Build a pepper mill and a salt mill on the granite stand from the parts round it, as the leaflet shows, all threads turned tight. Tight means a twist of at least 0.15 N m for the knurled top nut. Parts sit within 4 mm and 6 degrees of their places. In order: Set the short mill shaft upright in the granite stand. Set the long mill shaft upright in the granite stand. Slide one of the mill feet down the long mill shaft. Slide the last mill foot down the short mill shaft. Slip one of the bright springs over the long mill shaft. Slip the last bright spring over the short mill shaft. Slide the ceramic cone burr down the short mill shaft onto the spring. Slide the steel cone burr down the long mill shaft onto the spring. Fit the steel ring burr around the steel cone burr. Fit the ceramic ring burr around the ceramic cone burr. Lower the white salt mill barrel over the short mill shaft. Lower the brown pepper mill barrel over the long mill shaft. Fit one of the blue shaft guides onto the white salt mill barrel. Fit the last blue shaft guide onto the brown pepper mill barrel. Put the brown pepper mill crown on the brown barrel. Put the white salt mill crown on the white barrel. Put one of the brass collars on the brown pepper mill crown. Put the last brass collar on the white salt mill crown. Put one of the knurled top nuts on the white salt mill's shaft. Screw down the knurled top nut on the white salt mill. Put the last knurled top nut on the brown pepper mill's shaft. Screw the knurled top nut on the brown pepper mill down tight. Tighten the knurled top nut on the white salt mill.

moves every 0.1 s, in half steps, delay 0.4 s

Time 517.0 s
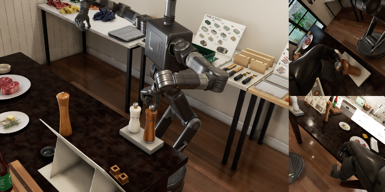C533 R415693747523597489458500409015t517526607i518568607m506544574r490540566l479539560e471676814 L520709555500600500548500412030t515476624i524431625m506430625r490459561l478460555e593677568

L498498501499392503500r500500502
L498498501501398502500
L496498501501406502500r500501501
L496498501500412500500
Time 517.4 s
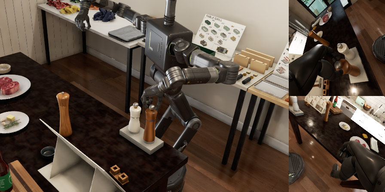C533 R415693747523597489458500409015t517526607i518568607m506544574r490540566l479539560e471676814 L520710555501600500591499458030t515476624i524431625m506430625r490459564l479461559e606670575

L496498501498416501500r500500501
L496498499501418502500e491472503
L496500499501414502500e481502483
L497500499500406500500
